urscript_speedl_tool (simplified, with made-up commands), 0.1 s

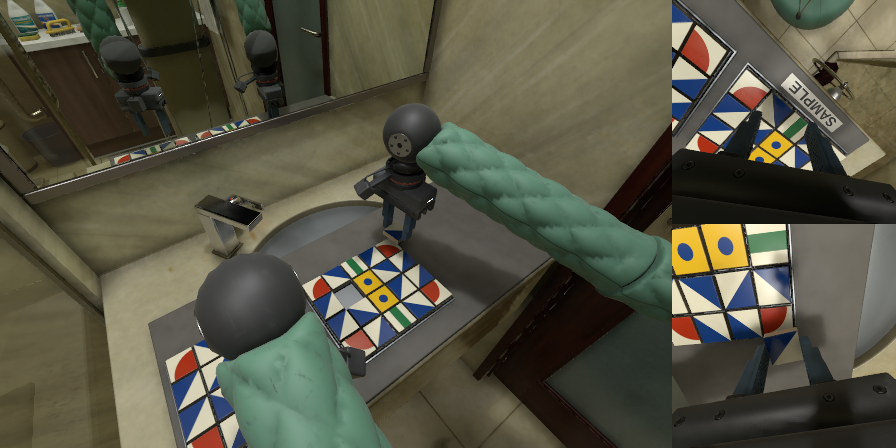R 112 443 435, 1 100 0, -66 0 75, 39. L -76 433 133, 0 100 0, -44 0 -90, 54. Camera 510, -2 70 71, 100 3 0

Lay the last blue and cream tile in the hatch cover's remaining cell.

right: speedl(in_tool([0.151, -0.008, 0.000, -0.05, -0.01, -1.30]), a=5)
right: rq_move(174)
left: speedl(in_tool([0.000, -0.001, 0.000, 0.00, 0.00, 0.00]), a=5)
left: rq_move(130)
